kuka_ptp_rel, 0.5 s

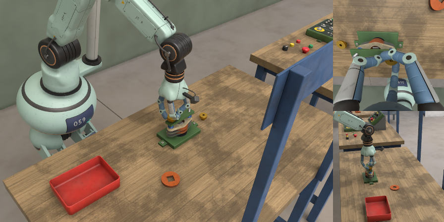R joints -6 16 96 0 58 133, 472 52 103, 0 1 -100, -60 -80 -1, 21, tips 0 -14 144, 11 -17 135, 0 21 141. Torso joints 190. Base. Camera 971 -650 791, -47 63 -61, 78 62 5

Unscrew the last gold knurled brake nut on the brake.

PTP_REL {A1 -0.03, A2 0.23, A3 -0.26, A4 0.05, A5 0.23, A6 -6.07}
GRIP(21.5)
SET_thumb({thumb_x 0.5, thumb_y 1.2, thumb_z 0.5})
SET_index({index_x 0.4, index_y 0.4, index_z 1.4})
SET_base({forward 0.0, left -0.1, turn_left -0.05})
